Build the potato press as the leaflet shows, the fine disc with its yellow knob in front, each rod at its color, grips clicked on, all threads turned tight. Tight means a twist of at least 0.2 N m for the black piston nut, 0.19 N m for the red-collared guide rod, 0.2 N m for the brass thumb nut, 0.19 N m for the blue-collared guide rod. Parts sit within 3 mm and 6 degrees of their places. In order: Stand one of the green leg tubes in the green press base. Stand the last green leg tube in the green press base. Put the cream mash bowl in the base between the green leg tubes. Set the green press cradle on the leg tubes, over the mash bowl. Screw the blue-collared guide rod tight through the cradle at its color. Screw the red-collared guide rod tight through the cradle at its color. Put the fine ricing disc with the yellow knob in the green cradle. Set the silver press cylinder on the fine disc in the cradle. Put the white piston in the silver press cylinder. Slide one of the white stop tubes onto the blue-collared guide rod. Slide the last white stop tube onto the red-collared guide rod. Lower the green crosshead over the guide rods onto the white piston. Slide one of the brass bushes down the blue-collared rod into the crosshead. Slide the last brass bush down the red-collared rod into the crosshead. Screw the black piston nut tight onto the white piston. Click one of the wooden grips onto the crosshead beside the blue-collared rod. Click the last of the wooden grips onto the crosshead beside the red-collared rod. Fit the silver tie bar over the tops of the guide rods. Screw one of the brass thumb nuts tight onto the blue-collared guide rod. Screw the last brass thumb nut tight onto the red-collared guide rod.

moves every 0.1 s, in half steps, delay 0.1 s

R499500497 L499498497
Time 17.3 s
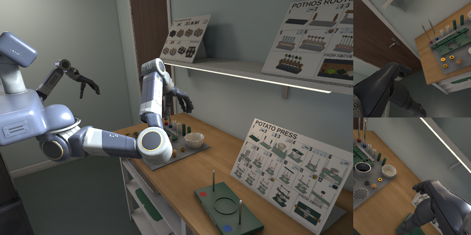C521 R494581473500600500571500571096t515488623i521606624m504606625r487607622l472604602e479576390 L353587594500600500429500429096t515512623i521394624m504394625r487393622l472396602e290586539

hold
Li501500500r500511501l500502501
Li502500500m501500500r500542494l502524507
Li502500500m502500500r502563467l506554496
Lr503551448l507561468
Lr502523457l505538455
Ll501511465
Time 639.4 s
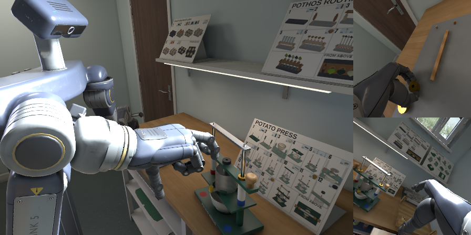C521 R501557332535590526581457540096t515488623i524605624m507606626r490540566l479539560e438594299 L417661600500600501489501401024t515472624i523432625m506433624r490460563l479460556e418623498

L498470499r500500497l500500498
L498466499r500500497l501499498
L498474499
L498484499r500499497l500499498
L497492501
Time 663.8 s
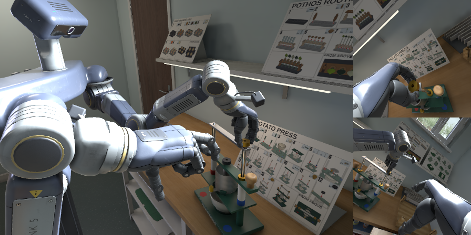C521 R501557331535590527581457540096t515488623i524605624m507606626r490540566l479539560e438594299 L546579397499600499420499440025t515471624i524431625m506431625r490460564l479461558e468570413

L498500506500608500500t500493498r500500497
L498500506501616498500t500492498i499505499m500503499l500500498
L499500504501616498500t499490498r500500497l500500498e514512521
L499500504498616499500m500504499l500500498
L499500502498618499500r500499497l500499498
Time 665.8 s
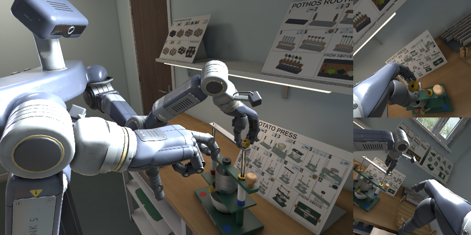C521 R501557331535590527581457540096t515488623i524605624m507606626r490540566l479539560e438594299 L547579398499600499422499438026t515471624i524431625m506431625r490460565l479461559e467572413

L496502505500584500500r500500497l501500497
L496500505500608500500t500491498m500504499r500500497e491548510
L499500504500616500500l500500498
L499500502500616500500r500500497l500500498
L499500502500616500500t498491498l500500498
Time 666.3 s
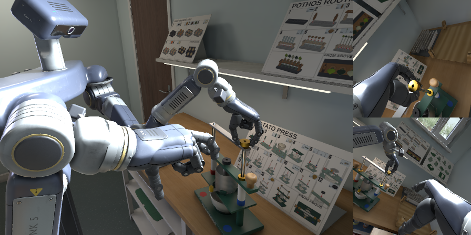C521 R501557332535590527581457540096t515488623i524605624m507606626r490540566l479539560e438594299 L547579398499600501402499518025t516471624i524431625m506432625r491460561l479461555e466580416

L497500501498616499500
L497500501498616499500r499499498l500499498
L497500501497612501500
L497500501497594501500t500493498i500503499m500503499
L497500501498518499500t500498500i500501500m500501500r500500501l500501501e509484505
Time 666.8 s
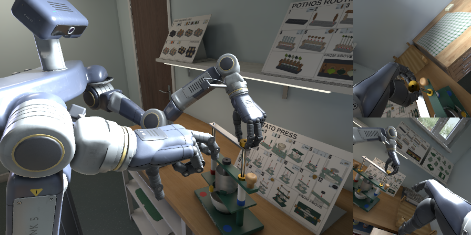C521 R501557332535590527581457540096t515488623i524605624m507606626r490540566l479539560e438594299 L547579398500600501475499597025t515471624i524431625m506432625r490459558l479460552e480569429

L496498501498436499500t500501500i500499500m500499500r501501501
L494498500500396500500t500502500i500498500m500497500
L494498500500386500500t501503500i500496500m500496500
L496498501500382500500m500497500e454530460
L497498501500382500500t500499501i500501501m500501501r499500507l500500506
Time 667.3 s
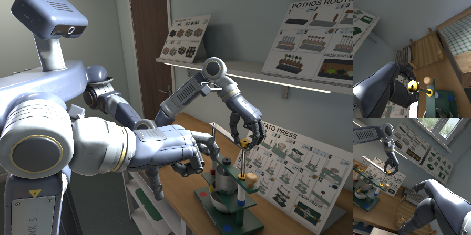C521 R501557331535590527581457540096t515488623i524605624m507606626r490540566l479539560e438594299 L546579398499600500410499544032t515475624i524428625m506429625r491460559l479461553e469580419

L497496501501382498500t500498500i500503500m500504500
L499496504501382498500i500504500m500504500l500500505
L497496503501386498500i500501500m501500500
L497496501503392499500t500495499i499502500m500501500
L497496503503444499500t501490498i499503499m500503499r500500497l501499498
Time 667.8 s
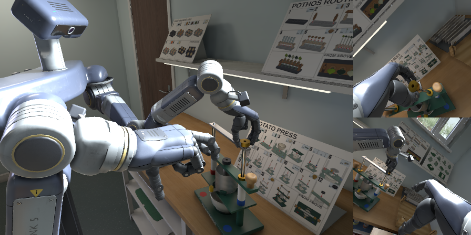C521 R501557331535590527581457540096t515488623i524605624m507606626r490540566l479539560e438594299 L546579398499600499414498450027t515473624i524430625m506431625r490460566l478461559e466576413

L499498504501528498500t501488497i499505499m500505498
L499500504498584499500r500500497l501499497
L498500506500606500500t501489497m500504499r500500497l501500498
L498500506500614500500l500500498
L499500502500616500500r500500497l500500498e513510519
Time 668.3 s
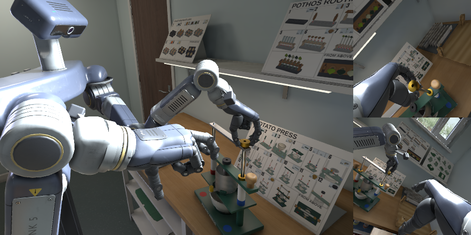C521 R501557332535590527581457540096t515488623i524605624m507606626r490540566l479539560e438594299 L546579398499600500400499506025t516471624i523431625m506432625r490460561l479460556e467580416

L499500502498618499500i500505499l500500498
L499500502498618499500t499489497r500499497l500499498
L500500500498616499500
L498500499498610499500r500499498l500499498
L496498499497600501500
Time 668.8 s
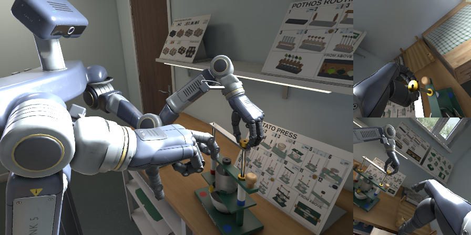C521 R501557332535590527581457540096t515488623i524605624m507606626r490540566l479539560e438594299 L547579399500600501460499592024t516472624i524432625m506433625r490459558l478459553e478572426

L496498499497562501500
L496498499498522499500m500503499r500499499l500499499
hold
hold
L496498499500454500500t500491498i499503499m500502499r500499500e476530471
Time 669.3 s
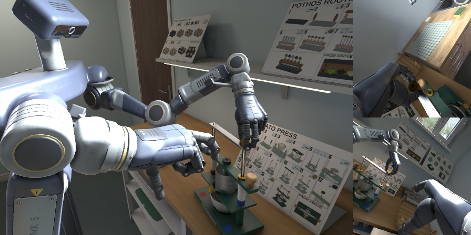C521 R501557331535590527581457540096t515488623i524605624m507606626r490540566l479539560e438594299 L547579398501600500487500599024t515472624i524432625m506433625r490458556l478458551e482566430

L496498501499408502500t500497500i500501500m500501500r499500500
L494498500500390500500t501501500i500499500m500499500r500501500
L496498499502384501500t501502500i500497500m500498500r500501500
L497500501500382500500t501503500i500496500m500497500e456532462
L497498503500382500500t500499500i500501500m500499500r500501507l501503507
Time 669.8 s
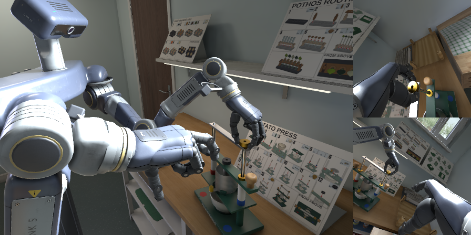C521 R501557331535590527581457540096t515488623i524605624m507606626r490540566l479539560e438594299 L547579398499600500410499544030t515475624i524429625m506430625r490459556l478458551e469580418

L496498505501382498500t500496499i500501500m500501500r500501509l501503508
L497496503503382499500t501492498i499504499m500504499r500500506l501502506
L497496501503386499500t500499500i500503500m500504500r500500504l500500503
L497496501501392498500t500498500i500502500m500501500r500500501l500500501
L497496503501442496500t501493499i500503500m500501500r500500499l500500499
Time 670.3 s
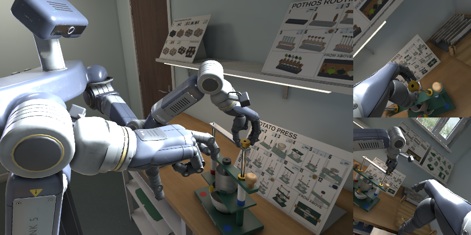C521 R501557331535590527581457540096t515488623i524605624m507606626r490540566l479539560e438594299 L547579398499600499419498442027t514473624i524432625m506431625r490460566l479461559e467571413

L496498505501526498500t502488497i499504499m500503498r500500497l501500497
L496500505500584500500t502489497r500500497
L498500506500606500500t501489498i499505499m500505499r500500497l501499497e491546510
L500500506500614500500r500500497
L501500504500616500500r500500497l500500498
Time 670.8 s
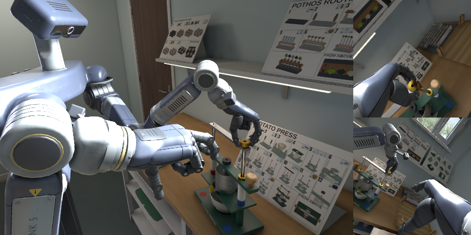C521 R501557332535590527581457540096t515488623i524605624m507606626r490540566l479539560e438594299 L546579398499600500400499496025t516471624i524431625m506432625r490460562l479460556e466579414

L499500502498616499500r500500497l500500498
L499500502498616499500
L499500502498616499500t499490497m500503499r500499498l500499498
L498500499498612499500t499491497i500504499m500502499l500499498
L498500499498594499500t499493498i500503499m500501499
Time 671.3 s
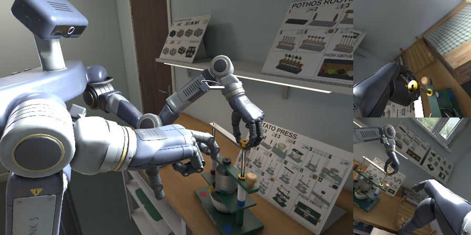C521 R501557332535590527581457540096t515488623i524605624m507606626r490540566l479539560e438594299 L547579398500600501460499592025t516472624i524432625m506433625r491459558l479459552e478572426

L496498501500516500500t500497500i500501500m500501500l500500501e507486504
L496498501500436500500t500500501i500499500m500499500r500501501
L494498500500398500500t501502500i499498500m500498500
L494498500499386502500t501503500i499496500m500496500l500501501e449544456
L495498503500382500500t501504499i500495500m500496500
